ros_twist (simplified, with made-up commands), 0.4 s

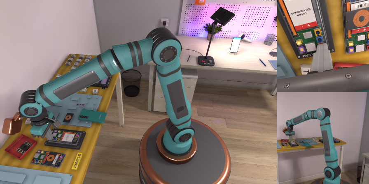R 623 395 37, 0 0 -100, -19 98 0, 0. Camera 63 769 809, 24 -70 -67, -95 -32 0

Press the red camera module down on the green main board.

twist: {linear: {x: 0.003, y: 0.003, z: -0.024}, angular: {x: 0.00, y: 0.00, z: 0.00}}
gripper: {position: 0.000}
